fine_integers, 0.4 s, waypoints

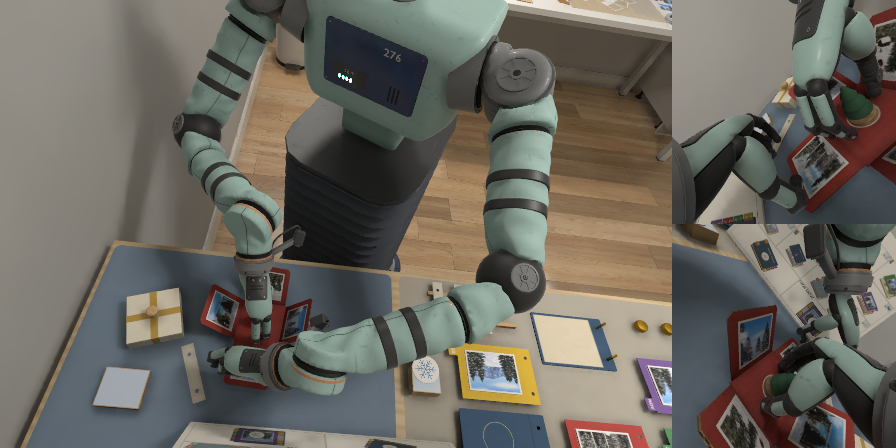R 481 36 817, 0 0 -100, 82 57 0, 42, tips 13 12 105, 18 66 105, 3 67 106. L 576 60 825, 5 -13 -99, -37 92 -14, 33, tips 13 -8 92, 13 -71 92, 5 -37 62. Base. Camera 719 220 1528, -56 -20 -80, -49 86 13
48104,3643,81685,-14585,-27814,-43,4197,1277,1163,10471,1823,6580,10526,278,6661,10572,57604,6015,82473,-5884,30521,-2199,3277,1293,-834,9213,1313,-7053,9223,496,-3689,6235,0,0,0

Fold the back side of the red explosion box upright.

47649,3548,87136,-14933,-27742,-187,4188,1295,1112,10471,1818,6580,10521,282,6669,10567,57917,5598,81142,-6026,30603,-1490,3334,1292,-825,9214,1315,-7056,9218,573,-3688,6218,3,2,-3
